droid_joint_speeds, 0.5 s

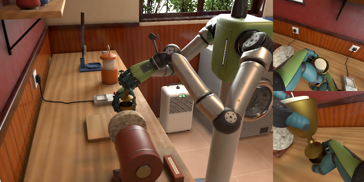R joints 44 5 -50 81 40 -51 56, 591 167 92, -13 71 -70, 98 18 0, 53, tips 15 13 124, 21 79 125, 4 82 125, -12 75 122, -27 77 109. L joints 41 39 -32 124 23 -86 104, 587 168 245, 49 -55 -67, -75 -67 1, 55, tips 15 -11 124, 21 -80 125, 4 -81 126, -13 -75 122, -28 -90 109. Camera 621 1137 642, -7 -90 -43, -100 8 0

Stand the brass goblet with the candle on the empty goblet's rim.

[0.00, 0.00, 0.00, 0.00, 0.00, 0.00, 0.00, 0.61, 0.000, 0.000, 0.000, 0.000, 0.000, 0.000, 0.000, 0.000, 0.000, 0.000, 0.000, 0.000, 0.000, 0.000, 0.000, -0.03, 0.00, -0.01, -0.02, 0.00, 0.08, -0.03, 0.58, 0.000, 0.000, 0.000, 0.000, 0.000, 0.000, 0.000, 0.000, 0.000, 0.000, 0.000, 0.000, 0.000, 0.000, 0.000]
